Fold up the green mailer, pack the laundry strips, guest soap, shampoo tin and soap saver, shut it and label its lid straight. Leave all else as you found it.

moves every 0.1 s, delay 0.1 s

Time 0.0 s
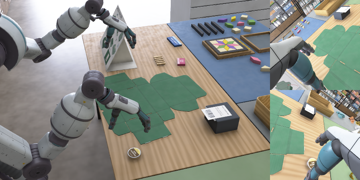C535 R483705470500600499600500495119t521486652i530630654m506630655e384735454 L469682607500600500400500504119t521513652i530370654m506370654e352692622

hold
R500496500e499496503 L500496500
R501487500500500499500e497487509 L500487500500500499500e497485503
R501477500e496477512 L500478500e495474505
R500471500500500499500e497471512 L500472500500500499500e497469505
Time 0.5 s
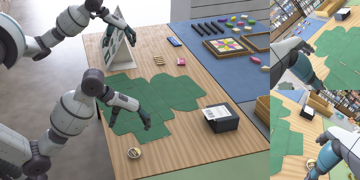C535 R483701470501600499600499495119t521486652i530630654m506630655e383733456 L469678607501600500400501504119t521513652i530370654m506370654e352690622

R500471500e497470510 L500472500e498470504
R500477500e494472507 L500476500e497473502
R500480500e491473506 L500479500e496474502
R499486500e487475506 L500486500e494476501
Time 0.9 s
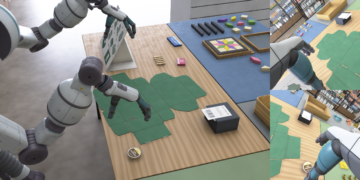C535 R483689470502600500600498495119t521486652i530630654m506630655e382720460 L469666606502600500400502504119t521513652i530370654m506370654e351677624

R499496500500500501500e484481505 L499496500500500501500e492481500
R499505500e488491503 L499504500
hold
R500502500
